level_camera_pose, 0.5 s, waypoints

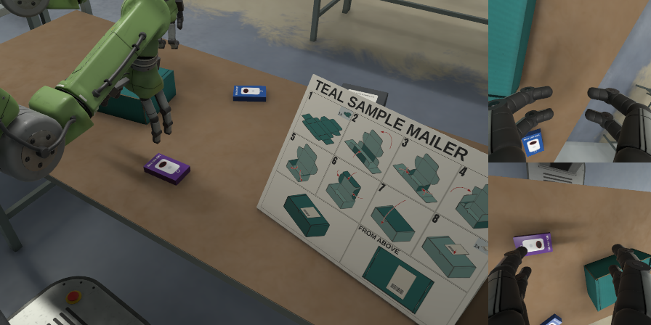R -233 574 790, -25 96 15, -81 -29 51, 126, tips 19 -73 146, 18 73 146, -18 73 146, -18 -73 146. L -202 584 1175, 3 94 34, 8 -34 94, 47, tips 18 31 130, 18 -31 131, -18 -31 131, -18 31 131. Base. Camera 1494, 0 67 74, 100 0 0
R442644448475596515419471551126t500500500i500500500m500500500r500500500 L450646544503594534508466594047t500500500i500500500m500500500r500500500 B500500500

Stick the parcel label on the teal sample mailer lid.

R442643448475596515419471551126 Li500499500m500499500 B535365408
